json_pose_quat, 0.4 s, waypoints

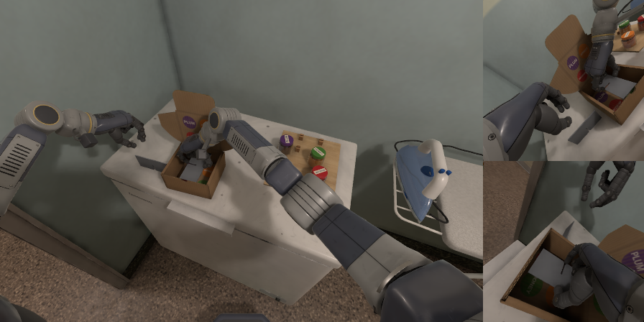R 595 156 71, 0 -1 -100, 31 95 -1, 33, tips 15 14 114, 16 79 114, 6 45 63, -10 43 56, -22 42 51. L 602 324 176, 18 -15 -97, -78 58 -23, 15, tips 15 -32 125, 23 -62 126, 6 -62 126, -10 -40 66, -21 -39 59. Base. Head 0 49. Camera 112 3 659, 65 0 -76, 0 -100 0
{"right": {"position": [0.595, 0.156, 0.071], "rotation": [0.000, 0.157, 0.988, -0.006], "gripper": 0.033, "thumb": [0.015, 0.014, 0.114], "index": [0.016, 0.079, 0.114], "middle": [0.006, 0.045, 0.063], "ring": [-0.010, 0.043, 0.056], "little": [-0.022, 0.042, 0.051]}, "left": {"position": [0.602, 0.324, 0.176], "rotation": [0.046, -0.445, 0.888, -0.105], "gripper": 0.015, "thumb": [0.015, -0.032, 0.125], "index": [0.023, -0.062, 0.126], "middle": [0.006, -0.062, 0.126], "ring": [-0.010, -0.040, 0.066], "little": [-0.021, -0.039, 0.059]}, "base": [0.000, 0.000, 0.000], "head": [0.001, 0.863]}

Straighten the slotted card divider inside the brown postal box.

{"right": {"position": [0.586, 0.147, 0.118], "rotation": [-0.010, 0.154, 0.986, 0.059], "gripper": 0.018, "thumb": [0.015, 0.017, 0.114], "index": [0.016, 0.076, 0.113], "little": [-0.021, 0.042, 0.052]}, "left": {"position": [0.576, 0.275, 0.195], "rotation": [0.046, -0.306, 0.926, -0.215], "gripper": 0.018, "thumb": [0.015, -0.030, 0.125], "index": [0.023, -0.064, 0.126], "middle": [0.006, -0.064, 0.126], "little": [-0.021, -0.040, 0.059]}, "head": [0.002, 0.861]}
